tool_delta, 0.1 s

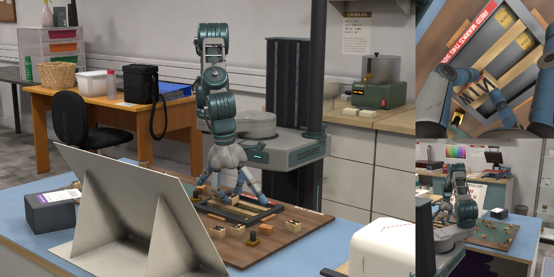R 62 530 1486, 11 99 11, -67 15 -72, 29, tips 0 -24 158, 116 0 145, 0 24 158, -120 0 142. Base. Camera 585, 0 24 97, 100 1 0

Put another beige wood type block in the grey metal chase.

R499502502499500500485t500502499i500500500m500497499r500500500 B500500500
